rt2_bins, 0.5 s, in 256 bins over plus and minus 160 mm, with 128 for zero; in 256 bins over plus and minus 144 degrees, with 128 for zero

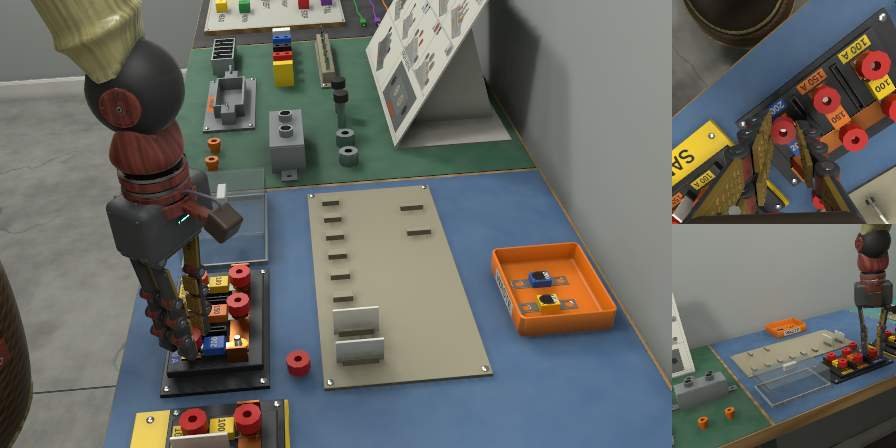R 433 28 53, 0 0 -100, 38 92 0, 23. Camera 696 -511 583, -15 81 -57, 99 15 -4

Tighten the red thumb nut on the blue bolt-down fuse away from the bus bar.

0 128 128 128 128 128 101 229
